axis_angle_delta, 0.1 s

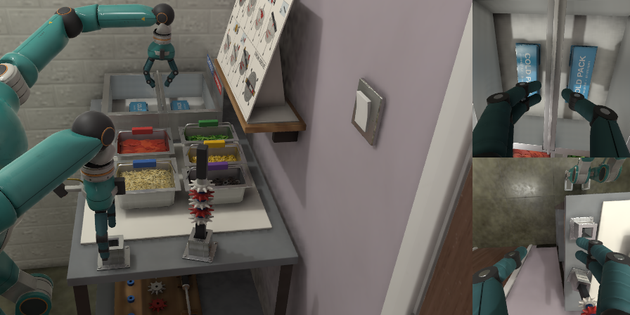R 364 -328 989, 0 0 -100, 0 100 0, 77, tips 0 -47 146, 12 46 147, -12 46 147. L 521 485 978, -7 6 -100, 100 -1 -7, 31, tips 0 25 145, 12 -23 146, -12 -23 147. Base. Camera 438 -1108 1631, 19 84 -51, 98 -19 5

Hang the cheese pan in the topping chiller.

right position: 0.0 0.0 0.0; gripper: 7.7; thumb: 0.0 -0.1 0.0; middle: 0.0 0.0 0.0
left position: -0.7 -3.1 1.8; rotation: 0.16 -0.05 -0.99 6.1; gripper: 6.4; thumb: 0.0 1.7 0.0; index: 0.0 -1.7 0.0; middle: 0.0 -1.7 0.0
base: 0.0 0.0 0.0
